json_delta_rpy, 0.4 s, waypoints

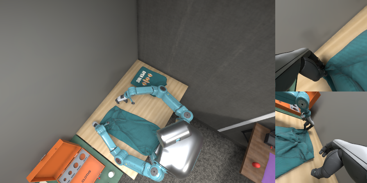R 665 -79 171, 0 0 -100, 80 60 0, 56, tips 15 11 124, 21 82 126, 4 82 125. L 760 219 28, 0 0 -100, -100 -4 0, 0, tips 15 -33 124, 21 -49 125, 4 -47 125. Base. Camera 279 205 1385, 25 -34 -91, -83 -55 -2

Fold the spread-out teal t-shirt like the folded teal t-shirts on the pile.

{"right": {"position": {"x": 12.5, "y": 10.0, "z": -17.6}, "rotation": {"roll": -0.4, "pitch": -0.3, "yaw": -5.1}, "thumb": {"thumb_x": 0.1, "thumb_y": 0.7, "thumb_z": 0.0}, "index": {"index_x": 0.0, "index_y": -0.4, "index_z": 0.0}, "middle": {"middle_x": 0.0, "middle_y": 0.2, "middle_z": 0.0}}, "left": {"position": {"x": 0.0, "y": 0.3, "z": -0.1}, "thumb": {"thumb_x": 5.8, "thumb_y": -42.3, "thumb_z": -22.1}, "index": {"index_x": -3.7, "index_y": 27.9, "index_z": -16.0}, "middle": {"middle_x": 2.2, "middle_y": 14.0, "middle_z": -8.5}}, "base": {"forward": -0.1, "left": 0.1, "turn_left": 0.0}}
